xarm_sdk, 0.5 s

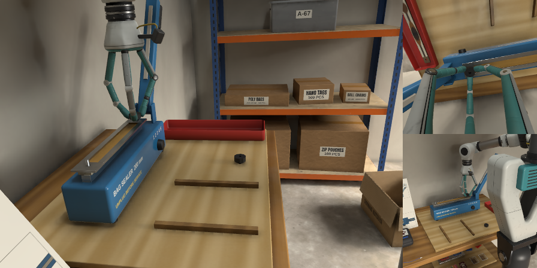R 634 -114 131, 0 0 -100, 65 76 0, 20, tips 0 -17 198, 15 9 198, -13 8 199. Base. Camera 351 551 349, 18 -91 -36, -98 -17 -6
arm.set_servo_cartesian([633.7, -114.1, 131.2, -180.0, 0.0, 139.5])
arm.set_gripper_position(96)
arm.move_thumb(0.0, -16.6, 198.2)
arm.move_index(14.5, 8.6, 198.4)
arm.move_middle(-13.0, 8.0, 198.5)
base.move(0.0, 0.0, 0.0)

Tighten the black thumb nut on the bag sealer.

arm.set_servo_cartesian([633.3, -113.3, 131.1, -180.0, -0.1, 139.6])
arm.set_gripper_position(158)
arm.move_thumb(0.0, -24.2, 198.7)
arm.move_index(20.2, 11.7, 198.8)
arm.move_middle(-20.6, 12.4, 199.2)
